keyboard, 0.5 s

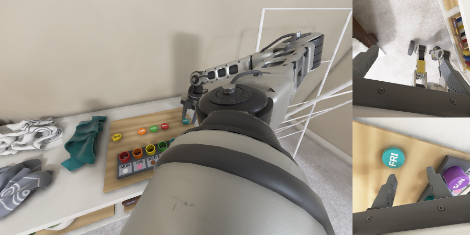R 64 423 441, -16 97 -18, 74 -1 -68, 53. L -403 187 -199, 0 100 0, 40 0 91, 110. Base. Head -66 43. Camera 492, 0 68 73, 100 0 0

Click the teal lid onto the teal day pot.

R> a8 f10 w26 k1 j1
